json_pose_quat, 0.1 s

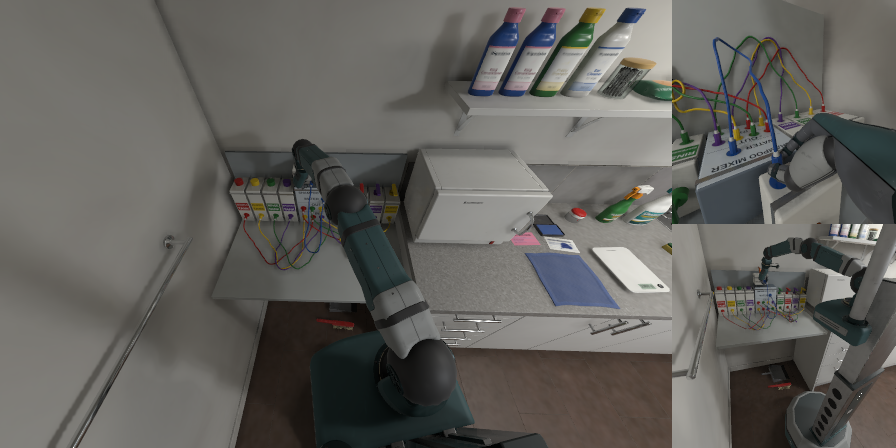R 815 138 1151, 56 -48 -68, -9 78 -62, 1, tips 19 37 123, 15 61 125, 7 45 63. Base. Head -10 49. Camera 16 160 1790, 64 -11 -76, -17 -99 0
{"arm": {"position": [0.815, 0.138, 1.151], "rotation": [0.261, -0.138, 0.906, -0.302], "gripper": 0.001, "thumb": [0.019, 0.037, 0.123], "index": [0.015, 0.061, 0.125], "middle": [0.007, 0.045, 0.063]}, "base": [0.000, 0.000, 0.000], "head": [-0.170, 0.861]}

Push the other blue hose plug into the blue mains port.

{"arm": {"position": [0.816, 0.137, 1.152], "rotation": [0.262, -0.138, 0.907, -0.301], "gripper": 0.000, "thumb": [0.019, 0.062, 0.111], "index": [0.021, 0.033, 0.112]}}
